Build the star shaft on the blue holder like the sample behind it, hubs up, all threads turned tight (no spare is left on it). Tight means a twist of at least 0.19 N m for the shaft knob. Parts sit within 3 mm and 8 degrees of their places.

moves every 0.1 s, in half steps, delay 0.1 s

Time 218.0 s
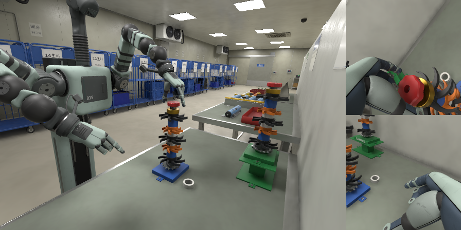C516 R457559362527579555590500456061t513489603i513589604m505537562r492534555e362483353 L504532410500600500421500561061t513510603i513410603m505464562r492466555e444461481

hold
L481504519
L460508532
L449504519
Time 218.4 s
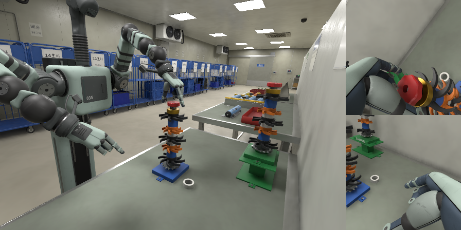C516 R457560362527579555590500456061t513489603i513589604m505537562r492534555e362483353 L501533411500600500421500561061t513510603i513411604m505464562r492466555e442459484

L448500501
L446500508i500509504
L453500528i498511504
L477500550i497510504
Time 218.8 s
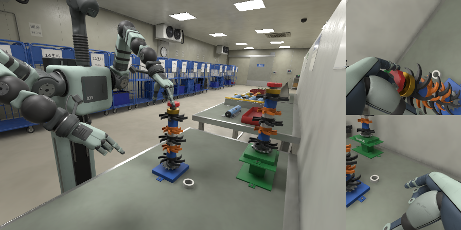C516 R457560362527579555590500456061t513489603i513589604m505537562r492534555e362483353 L490534412501600500421500562063t513510603i515406602m505464562r492466555e436455486

L504500558i497508503
L534500552i497506502
L551502534i496500500
L549500503i497496499
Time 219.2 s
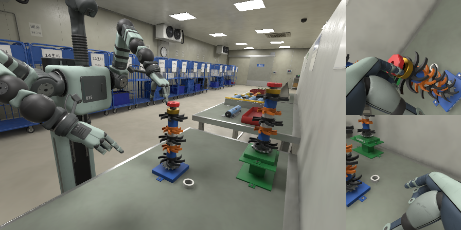C516 R457559363527579555590500456061t513489603i513589604m505537562r492534555e363483353 L492534422500600500421500562056t513510603i514420607m505464562r492466555e438454492

L542500475i497492497
L521500455i499489497
L496498442500502500500i502489497
L462498443i503489497
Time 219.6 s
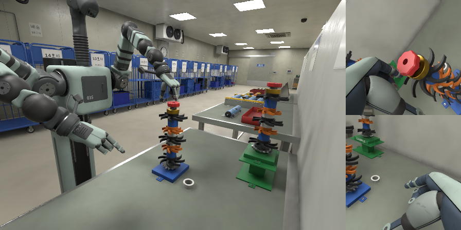C516 R457559363527579555590500457061t513489603i513589604m505537562r492534555e363484353 L501534419501600500419500559058t513510603i509415604m505464562r492466555e442458486

L439500461i505496499
L433500495i506504503
L444500529i504508505
L465498560i501508504
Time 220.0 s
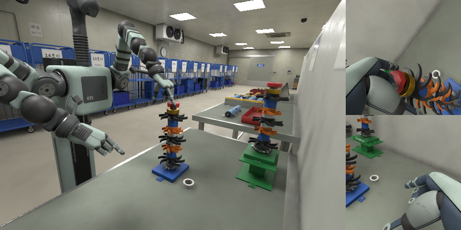C516 R456560361527579556590500456061t513489603i513589604m505537562r492534555e362483353 L490534412500600500421500562064t513510603i514405601m505464562r492466555e436455486

L489500573i499507503
L529502562i498506502
L560500535i498502500
L570498496i498499500
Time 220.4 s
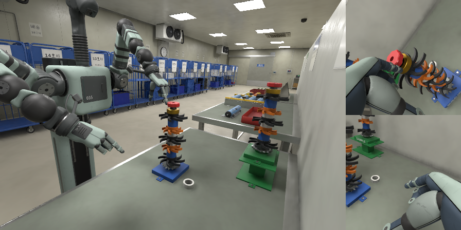C516 R457559363527579555590500457061t513489603i513589604m505537562r492534555e363483353 L491534425500600500421500562059t513510603i515413605m505464562r492466555e438453494

L564500464i498498499
L541500446
L519498443i500499500
L504492450
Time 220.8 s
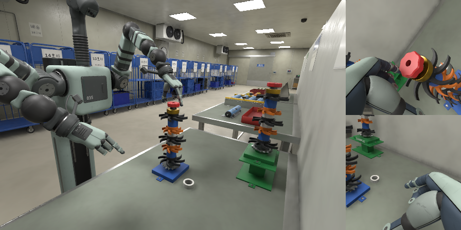C516 R457560362527579555590500456061t513489603i513589604m505537562r492534555e362484353 L503534417500600500421500562060t513510603i513411604m505464562r492466555e445459485

L500490462
L499492479
hold
hold
